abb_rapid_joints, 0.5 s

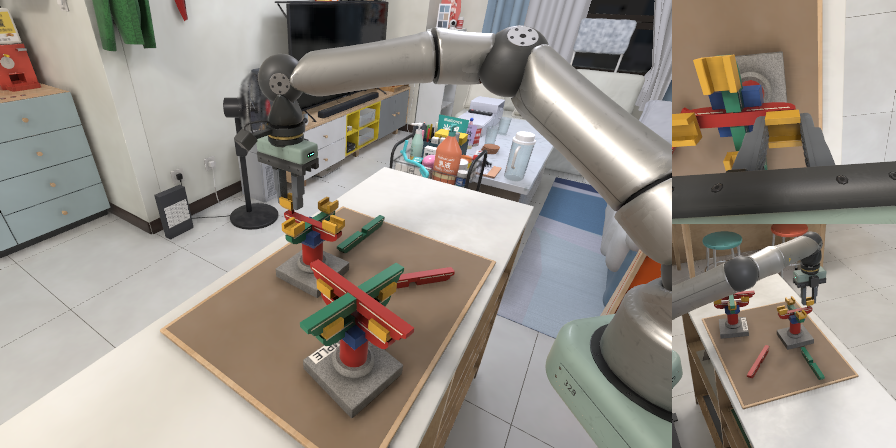R joints -102 -62 -108 76 -58 82 -53, 491 -418 938, -1 0 -100, 69 -73 -1, 29. Torso joints 477. Camera 524 233 1283, -16 -84 -53, -98 18 1
MoveAbsJ [-101.7,-62.0,-108.1,75.8,-58.1,81.8,-53.0], vmax, fine, tool0;
g_MoveTo 29.4;
Set_torso [477.4];

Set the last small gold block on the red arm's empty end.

MoveAbsJ [-101.6,-62.2,-108.3,76.1,-58.3,81.4,-52.9], vmax, fine, tool0;
g_MoveTo 0.0;
